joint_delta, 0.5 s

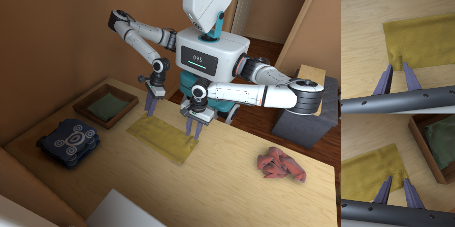R joints 121 24 -114 124 -88 76 -60, 397 -107 56, 29 -13 -95, -42 -91 0, 35. L joints 114 43 -109 124 -80 78 -97, 373 154 51, 6 0 -100, 9 -100 1, 32. Torso joints 207. Base. Camera 817 398 690, -54 -46 -71, -65 76 0

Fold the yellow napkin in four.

R521391586449554518445503 L519489522404530542414503 B500500500
